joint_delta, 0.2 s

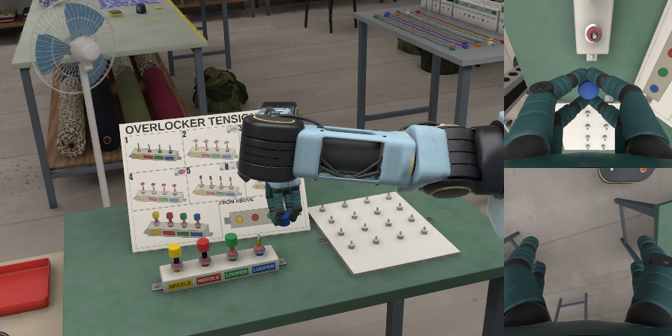R joints -2 119 18 122 -57 87 127, 360 -307 279, 0 0 -100, 0 100 0, 112, tips 19 -66 131, 19 66 131, -19 66 131, -19 -66 131. L joints 47 107 -58 112 -83 77 24, 338 490 121, 0 -1 -100, 96 27 0, 0, tips 19 4 131, 19 -7 131, -19 -4 130, -19 7 130. Torso joints 721. Base. Camera -801 492 770, 90 5 -42, 3 -100 -5

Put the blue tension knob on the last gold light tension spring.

R500501500500500500500500 L490510480429513482424500t500491496i500513494m500511495r500490495 B500500500
